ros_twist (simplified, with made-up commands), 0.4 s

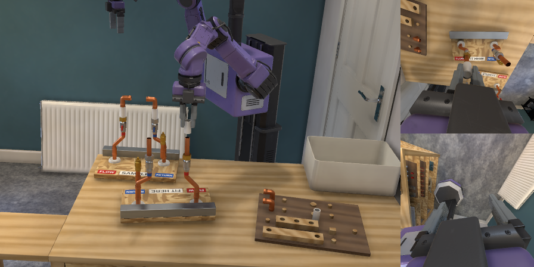R 421 -409 422, 0 0 -100, 0 -100 0, 94. L 496 481 320, 0 0 -100, 86 -51 0, 20. Base. Camera 1100 1671 878, -44 -80 -41, -89 46 4

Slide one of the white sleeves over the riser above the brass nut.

right_twist: {linear: {x: 0.000, y: 0.000, z: 0.000}, angular: {x: 0.00, y: 0.00, z: 0.00}}
right_gripper: {position: 0.094}
left_twist: {linear: {x: -0.012, y: -0.024, z: -0.033}, angular: {x: 0.00, y: 0.00, z: 0.00}}
left_gripper: {position: 0.000}
cmd_vel: {linear: {x: 0.000, y: 0.000}, angular: {z: 0.000}}
